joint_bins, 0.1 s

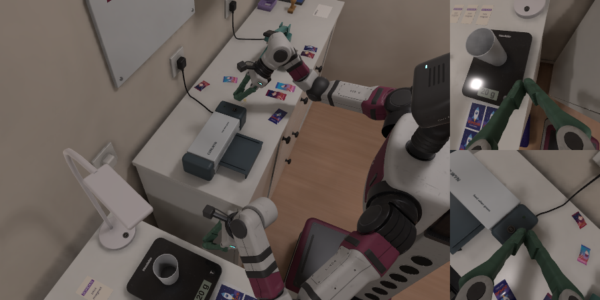R joints 62 28 81 -136 105 -8, 592 -134 117, 49 31 -81, 53 -85 -1, 0. L joints 28 62 118 -134 105 50, 463 353 34, 54 25 -80, 42 -91 0, 0. Torso joints 557. Camera 279 647 876, 26 -56 -78, -91 -43 0

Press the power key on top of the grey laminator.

128 128 128 128 128 128 0 110 148 133 142 109 140 0 128
